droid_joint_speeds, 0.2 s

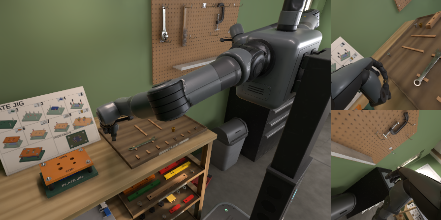R joints 50 105 -62 133 44 -97 105, 474 -470 359, -5 -36 -93, 49 -82 29, 96, tips 17 -13 122, 29 106 123, 6 107 125, -18 107 121. L joints 5 82 -32 96 91 -28 -17, 510 476 97, 0 -1 -100, -94 35 0, 1, tips 17 -33 107, 25 -57 109, 6 -45 65, -13 -42 58. Torso joints 845. Base. Camera -226 828 687, 64 -59 -49, -67 -74 1

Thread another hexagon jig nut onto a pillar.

[0.00, 0.00, 0.00, 0.00, 0.00, 0.00, 0.00, 0.00, 0.000, 0.000, 0.000, 0.000, 0.000, 0.000, 0.000, 0.000, 0.000, 0.000, 0.000, 0.000, 0.16, -0.13, -0.03, -0.51, -0.23, 0.02, 0.52, 1.00, 0.000, 0.000, 0.000, 0.000, 0.000, 0.000, 0.000, 0.000, 0.000, 0.000, 0.000, 0.000, 0.000, 0.000, 0.000, 0.00]
